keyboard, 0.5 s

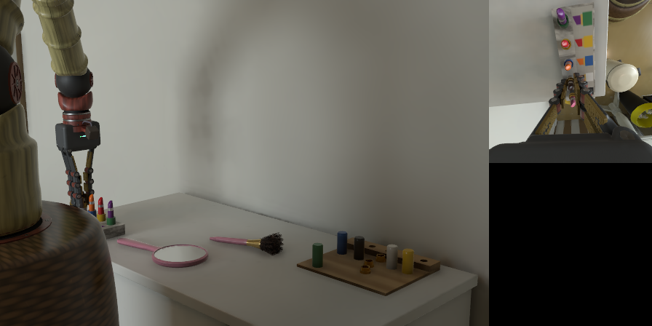R -387 411 1564, 1 100 0, -77 1 -63, 14. Base. Camera 477, 0 21 98, 100 1 0

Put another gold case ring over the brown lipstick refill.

> z12
